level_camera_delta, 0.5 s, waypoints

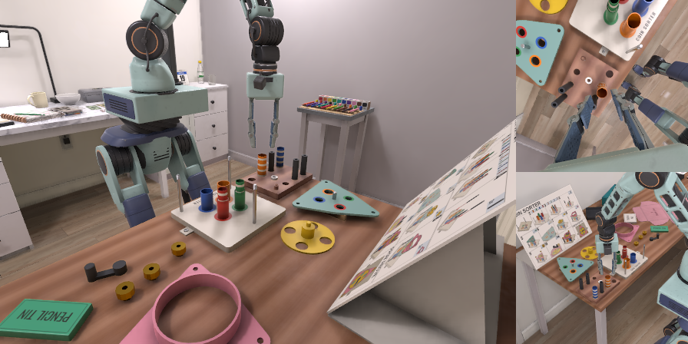R 19 244 783, 0 100 -1, -100 0 -9, 43. Base. Camera 1153, 1 40 91, 100 -2 0

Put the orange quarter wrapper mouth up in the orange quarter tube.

R499542502500502500500 B500500500
